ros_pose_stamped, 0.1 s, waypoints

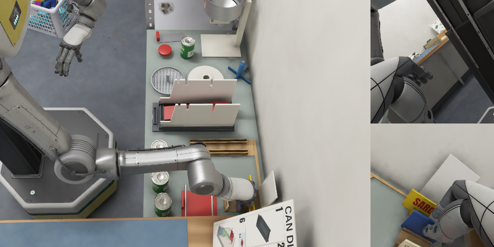R 754 -404 54, 15 -1 -99, 99 -6 15, 0, tips 16 38 135, 18 53 135, 7 47 78, -11 43 70. L 173 88 89, -19 -41 -89, 36 82 -45, 104, tips 9 10 133, 25 -112 135, 7 -113 135, -11 -113 131. Base. Camera 508 -772 1188, 6 49 -87, 100 -3 5
right_pose: {position: {x: 0.7540, y: -0.4038, z: 0.0538}, orientation: {x: 0.727, y: 0.683, z: 0.052, w: 0.054}}
right_gripper: {position: 0.0000}
right_thumb: {thumb_x: 0.0164, thumb_y: 0.0378, thumb_z: 0.1351}
right_index: {index_x: 0.0184, index_y: 0.0532, index_z: 0.1349}
right_middle: {middle_x: 0.0067, middle_y: 0.0473, middle_z: 0.0778}
right_ring: {ring_x: -0.0108, ring_y: 0.0433, ring_z: 0.0699}
left_pose: {position: {x: 0.1731, y: 0.0878, z: 0.0892}, orientation: {x: -0.201, y: -0.952, z: 0.225, w: 0.051}}
left_gripper: {position: 0.1037}
left_thumb: {thumb_x: 0.0088, thumb_y: 0.0100, thumb_z: 0.1331}
left_index: {index_x: 0.0249, index_y: -0.1125, index_z: 0.1348}
left_middle: {middle_x: 0.0065, middle_y: -0.1127, middle_z: 0.1353}
left_ring: {ring_x: -0.0113, ring_y: -0.1133, ring_z: 0.1313}
base: {forward: 0.0000, left: 0.0000, turn_left: 0.000}

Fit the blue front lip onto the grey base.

right_pose: {position: {x: 0.7541, y: -0.4037, z: 0.0641}, orientation: {x: 0.723, y: 0.686, z: 0.055, w: 0.060}}
right_thumb: {thumb_x: 0.0184, thumb_y: 0.0538, thumb_z: 0.1293}
right_index: {index_x: 0.0201, index_y: 0.0441, index_z: 0.1308}
right_middle: {middle_x: 0.0067, middle_y: 0.0473, middle_z: 0.0738}
right_ring: {ring_x: -0.0108, ring_y: 0.0433, ring_z: 0.0661}
left_pose: {position: {x: 0.1732, y: 0.0881, z: 0.0891}, orientation: {x: -0.201, y: -0.952, z: 0.225, w: 0.051}}
left_middle: {middle_x: 0.0065, middle_y: -0.1126, middle_z: 0.1353}
left_ring: {ring_x: -0.0114, ring_y: -0.1133, ring_z: 0.1313}
base: {forward: 0.0002, left: -0.0002, turn_left: 0.000}
